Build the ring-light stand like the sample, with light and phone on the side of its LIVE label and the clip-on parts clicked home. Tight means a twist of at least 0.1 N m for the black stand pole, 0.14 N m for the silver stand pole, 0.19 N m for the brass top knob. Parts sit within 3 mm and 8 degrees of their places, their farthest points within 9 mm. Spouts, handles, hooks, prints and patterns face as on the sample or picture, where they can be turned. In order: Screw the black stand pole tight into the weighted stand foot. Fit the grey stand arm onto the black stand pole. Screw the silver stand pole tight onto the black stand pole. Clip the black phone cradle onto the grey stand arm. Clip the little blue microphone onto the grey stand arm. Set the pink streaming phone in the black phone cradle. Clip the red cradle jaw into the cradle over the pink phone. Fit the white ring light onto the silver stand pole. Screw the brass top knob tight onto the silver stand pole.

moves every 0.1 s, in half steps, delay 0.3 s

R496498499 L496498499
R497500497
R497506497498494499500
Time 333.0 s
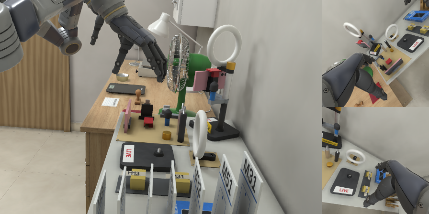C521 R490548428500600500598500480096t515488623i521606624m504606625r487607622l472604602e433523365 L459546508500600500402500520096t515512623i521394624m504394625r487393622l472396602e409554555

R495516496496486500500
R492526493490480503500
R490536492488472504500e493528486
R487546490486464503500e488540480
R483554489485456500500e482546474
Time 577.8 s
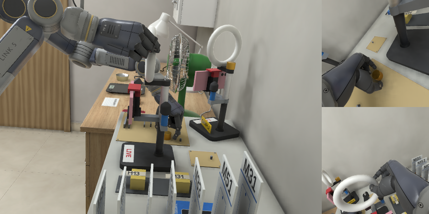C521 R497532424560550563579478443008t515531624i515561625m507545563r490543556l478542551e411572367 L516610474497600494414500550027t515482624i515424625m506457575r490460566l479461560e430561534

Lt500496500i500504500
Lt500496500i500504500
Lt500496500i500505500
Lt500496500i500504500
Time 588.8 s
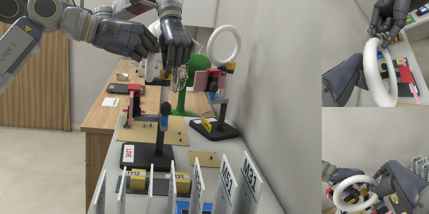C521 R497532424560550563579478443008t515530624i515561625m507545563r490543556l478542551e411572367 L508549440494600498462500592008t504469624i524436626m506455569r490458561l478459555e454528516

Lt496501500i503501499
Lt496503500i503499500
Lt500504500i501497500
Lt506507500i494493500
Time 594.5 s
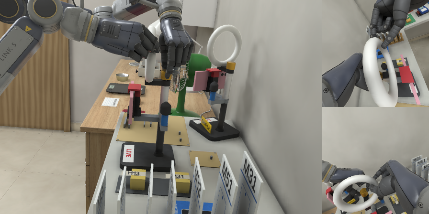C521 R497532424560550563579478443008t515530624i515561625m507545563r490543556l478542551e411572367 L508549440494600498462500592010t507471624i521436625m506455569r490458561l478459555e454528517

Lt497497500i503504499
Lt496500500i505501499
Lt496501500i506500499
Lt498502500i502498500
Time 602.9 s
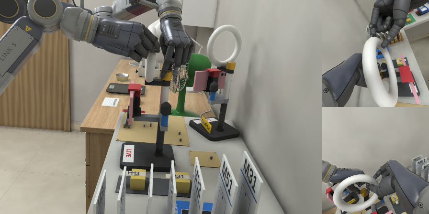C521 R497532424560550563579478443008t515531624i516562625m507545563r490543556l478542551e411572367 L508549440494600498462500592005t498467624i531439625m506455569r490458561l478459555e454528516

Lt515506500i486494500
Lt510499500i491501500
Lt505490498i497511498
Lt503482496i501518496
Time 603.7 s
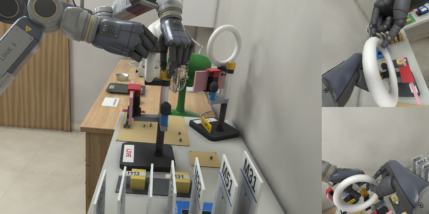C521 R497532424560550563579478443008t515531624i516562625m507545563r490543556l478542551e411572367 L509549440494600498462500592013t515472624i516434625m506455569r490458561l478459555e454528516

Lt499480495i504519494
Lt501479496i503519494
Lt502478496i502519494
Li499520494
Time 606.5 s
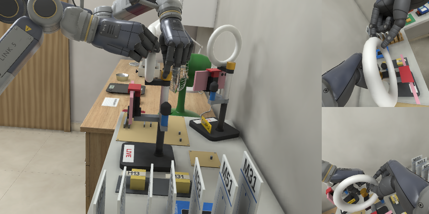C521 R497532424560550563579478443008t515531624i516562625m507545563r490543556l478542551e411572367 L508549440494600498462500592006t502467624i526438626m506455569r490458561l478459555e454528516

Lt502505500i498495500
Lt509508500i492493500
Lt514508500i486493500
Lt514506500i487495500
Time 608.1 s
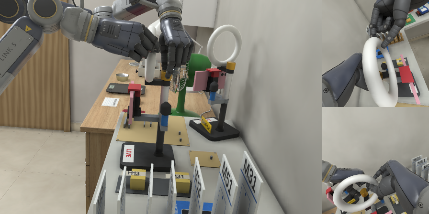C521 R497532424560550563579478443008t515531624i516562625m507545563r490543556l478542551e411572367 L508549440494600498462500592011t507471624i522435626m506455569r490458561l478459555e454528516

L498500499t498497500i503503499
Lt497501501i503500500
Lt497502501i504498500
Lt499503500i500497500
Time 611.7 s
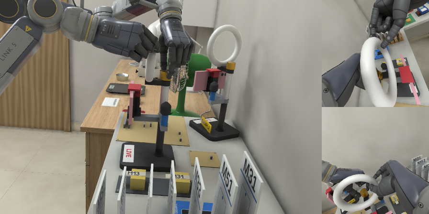C521 R497532424560550563579478443008t516531624i516562625m507545563r490543556l478542551e411572367 L508549440494600498462500592012t511472624i515435625m506455569r490458561l478459555e454529516

Lt502479496
Rt500512496 Lt503478496i500520494
Li498520493
Lt497498500i504503499
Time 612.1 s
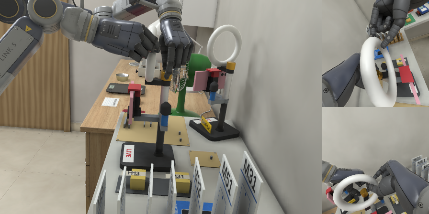C521 R497532424560550563579478443008t516531624i516562625m507545563r490543556l478542551e411572367 L508549440494600497462500592009t505470624i523437626m506455569r490458561l478459555e454529517

Lt496501500i504500499
Lt497503500i504498499
Lt501504500i500496500
Lt508508500i493493500
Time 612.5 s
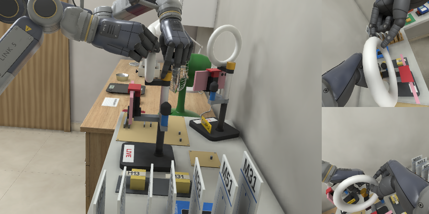C521 R497532424560550563579478443008t515531624i516562625m507545563r490543556l478542551e411572367 L508549440494600498462500592004t499466624i530440625m506455569r490458561l478459555e454528517

Lt513508500i486492500
Lt514506500i485495500
Lt510500500i491501500
Lt505490498i497511498
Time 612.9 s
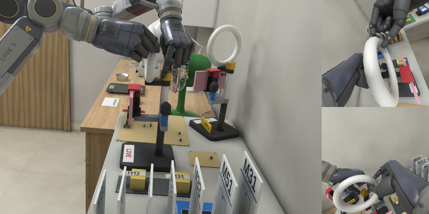C521 R497532424559550563579478443008t515531624i516562625m507545563r490543556l478542551e411572367 L509549440494600498462500592013t503472624i527434625m506455569r490458561l478459555e454528516

Lt503482496i502518496
Lt498481495i503520495
hold
Rt502512497 Lt498482495
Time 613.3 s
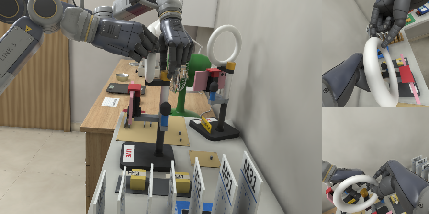C521 R497532424559550563579478443008t515531624i516562625m507545563r490543556l478542551e411572367 L508549440494600498462500592014t514473624i515433625m506455569r490458561l478459555e454529516

Lt500481495i503519494
Lt500480495i504519493
Lt500479496
Lt502478496i502519494
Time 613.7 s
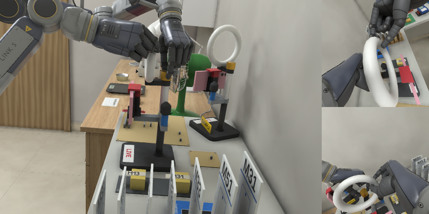C521 R497532424560550563579478443008t515531624i516562625m507545563r490543556l478542551e411572367 L508549440494600498462500592012t510472624i517435625m506455569r490458561l478459555e454529517

Lt504478496i500519494
L498498499i498520494
Lt498498501i502503500
Lt497501501i502500500
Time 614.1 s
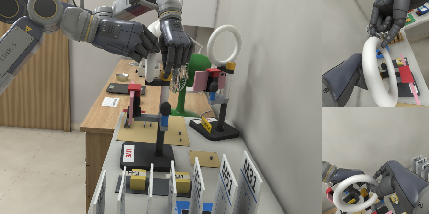C521 R497532424560550563579478443008t515531624i516562625m507545563r490543556l478542551e411572367 L508549440494600498462500592006t503468624i526437625m506455569r490458561l478459555e454529517

Lt496503500i503498499
Lt499503499i501497499
Lt505506500i496494500
Lt511508500i489492500
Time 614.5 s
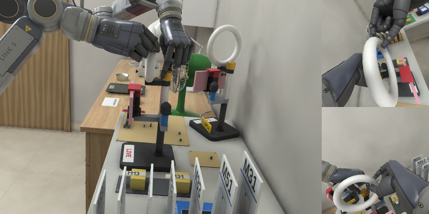C521 R497532424560550563579478443008t515531624i516562625m507545563r490543556l478542551e411572367 L508549440494600498462500592005t498467625i531439626m506455569r490458561l478459555e454528516

Lt515508500i486494500
Lt512503500i489498500
Lt507494499i495507499
Lt503484497i499516497
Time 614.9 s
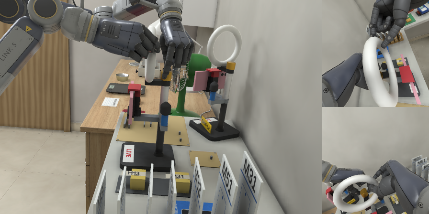C521 R497532424559550563579478443008t515531624i516562625m507545563r490543556l478542551e411572367 L509549440494600498462500592015t506474624i524432625m506455569r490458561l478459555e454529516

Lt502480495i502519495
Lt498482495i503519495
Li503519494
Lt497481495i503519494
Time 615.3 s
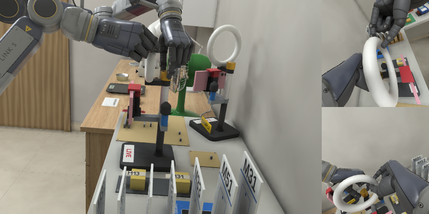C521 R497532424559550563579478443008t515531624i516562625m507545563r490543556l478542551e411572367 L508549440494600498462500592013t514473624i515434625m506455569r490458561l478459555e454529516

Rt503513497i501488497 Lt499480495i504519494
Lt499479495
Lt501478496i503520494
Lt502478496i500520493
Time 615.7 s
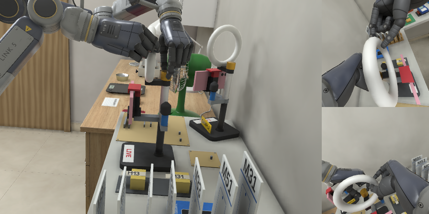C521 R497532424560550563579478443008t515531624i516562625m507545563r490543556l478542551e411572367 L508549440494600498462500592012t510472624i518435625m506455569r490458561l478459555e454529516

Li498520493
Lt506480496i495520493
Lt498499500i503502499
Lt496502501i505500500
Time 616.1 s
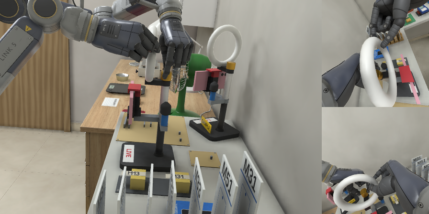C521 R497532424560550563579478443008t516531624i515562626m507545563r490543556l478542551e411572367 L508549440494600498462500592006t502467624i527438626m506455569r490458561l478459555e454528516

Li504498499
Lt502505500i499495500
Rt501512496i502487496 Lt509507499i491492500
Lt514508499i486493500
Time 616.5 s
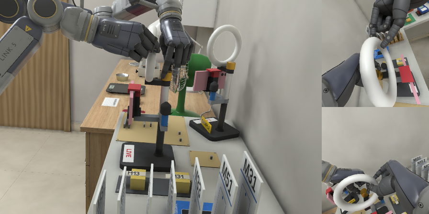C521 R497532424560550563579478443008t516531624i515562626m507545563r490543556l478542551e411572367 L509549440494600498462500592006t498468625i531439625m506455569r490458561l478459555e454528516

Lt514506500i487496500
Lt509498499i493503499
Lt505488498i498512498
Lt502481496i501519496
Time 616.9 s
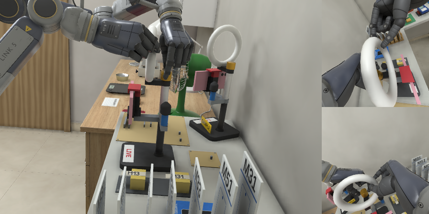C521 R497532424560550563579478443008t516531624i515562626m507545563r490543556l478542551e411572367 L509549440494600498462500592017t509475624i520431625m506455569r490458561l478459555e454529516

Lt498481495i502519495
hold
Lt498481495i504519494
Lt499480495
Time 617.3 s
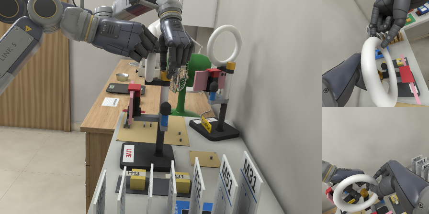C521 R497532424560550563579478443008t516531624i515562626m507545563r490543556l478542551e411572367 L508549440494600498462500592013t514473624i515434625m506455569r490458561l478459555e454529516

Lt499479495i504520494
Lt500479495
Lt501478496i502520494
Lt503478496i500520493
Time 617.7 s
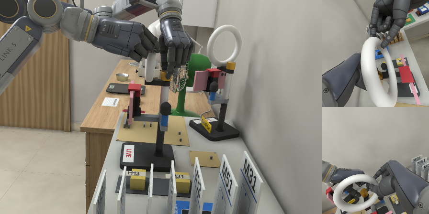C521 R497532424560550563579478443008t516531624i515562626m507545563r490543556l478542551e411572367 L508549440494600498462500592012t509472624i519435626m506455569r490458561l478459555e454529516

Lt505478496i498520493
Lt498497500i503503500
Lt497501500i504500500
Lt496502500i504499499
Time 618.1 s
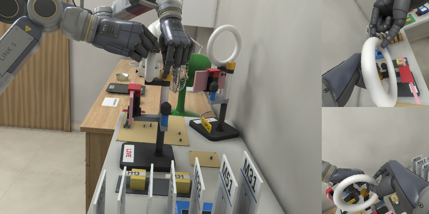C521 R497532424560550563579478443008t516531624i515562626m507545563r490543556l478542551e411572367 L508549440494600498462500592005t502467624i527439626m506455569r490458561l478459555e454528516

Lt499503500i500497499
Lt505506500i494494500
Lt513508500i488492500
Lt515507500i486494500
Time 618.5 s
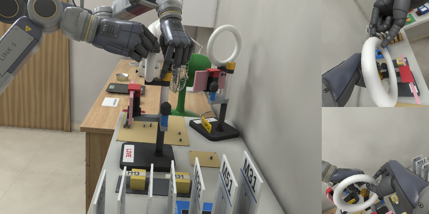C521 R497532424560550563579478443008t516531624i515562626m507545563r490543556l478542551e411572367 L509549440494600498462500592006t497468624i532439625m506455569r490458561l478459555e454528516

Lt511502500i490499500
Lt506492498i496509498
Lt503483496i500517496
Lt502480495i502519495
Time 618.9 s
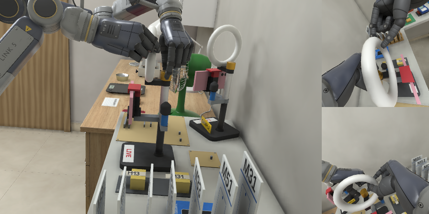C521 R497532424560550563579478443008t516531624i515562626m507545563r490543556l478542551e411572367 L508549440494600498462500592018t511476624i518430625m506455569r490458561l478459555e454529516

Lt498481495i503519495
hold
Lt498480495i504520494
Lt499479495i504520494
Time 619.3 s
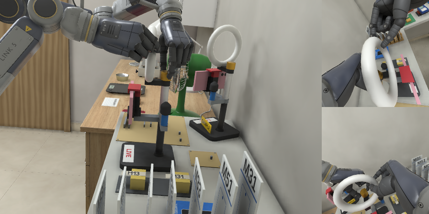C521 R497532424560550563579478443008t516531624i515562626m507545563r490543556l478542551e411572367 L508549440494600498462500592013t514473624i515434625m506455569r490458561l478459555e454529516

Li504520494
Lt502478496
Lt504478496i500520493
Lt506479497
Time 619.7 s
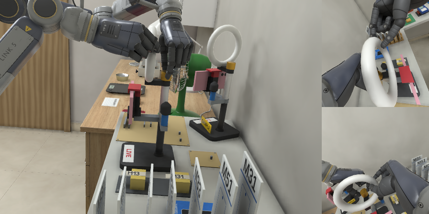C521 R497532424560550563579478443008t516531624i515562626m507545563r490543556l478542551e411572367 L508549440494600498462500592011t506471624i521436625m506455569r490458561l478459555e454529516

Lt507480497i496519494
Rt500512497 Lt498500501i502501500
Lt497503501i504498500
Lt498505500i502497499
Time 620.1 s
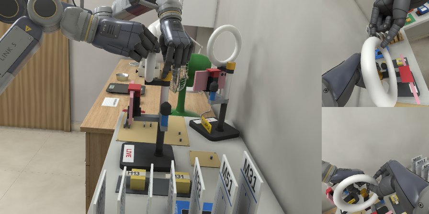C521 R497532424560550563579478443008t516531624i515562626m507545563r490543556l478542551e411572367 L508549440494600498462500592003t500465624i529440625m506455569r490458561l478459555e454529517

L498500499t503506500i497495500
Lt510508500i490492500
Lt515508500i486493500
Lt513504500i488497500
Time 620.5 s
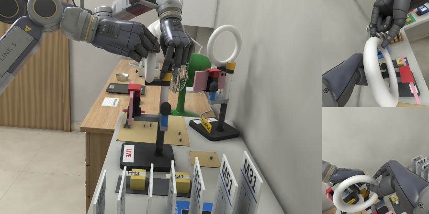C521 R497532424560550563579478443008t514531624i515562626m507545563r490543556l478542551e411572367 L509549440494600498462500592006t497468624i532438625m506455569r490458561l478459555e454529516

Lt508496498i494505499
Lt504486497i499514497
Lt503481495i502519495
Rt502512497 Lt498482496i502519495
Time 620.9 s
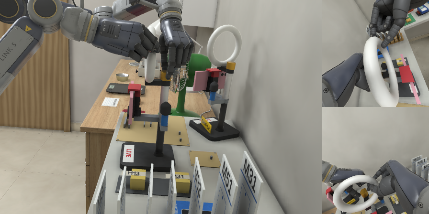C521 R497532424560550563579478443008t514531624i515562626m507545563r490543556l478542551e411572367 L508549440494600498462500592017t513475625i517431625m506455569r490458561l478459555e454529516

Lt498482495i503519495
Lt498481495
Lt499480495i504519494
Lt500479495i504519493
